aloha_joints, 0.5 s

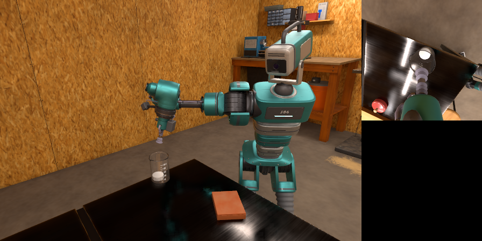R joints 136 98 -86 107 -101 113 -74, 303 -466 147, 7 -25 -97, -97 20 -13, 40. Torso joints 415. Camera 1042 -274 489, -93 -14 -33, -14 99 -4
[2.376, 1.704, -1.504, 1.861, -1.766, 1.975, -1.297, 1.00, 0.415]

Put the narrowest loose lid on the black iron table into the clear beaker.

[2.445, 1.787, -1.384, 2.055, -1.694, 2.008, -1.197, 1.00, 0.415]
